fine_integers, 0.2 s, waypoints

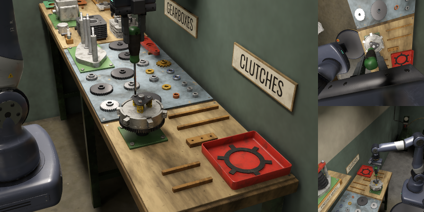R 431 122 305, -1 -1 -100, 100 3 -1, 32. Base. Camera 83 -880 715, 33 79 -51, 92 -39 0
43124,12190,30485,-21823,-22555,165,3199,0,0,0

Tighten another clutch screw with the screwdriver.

43334,12126,30271,-26908,-16256,101,2127,4,-5,0
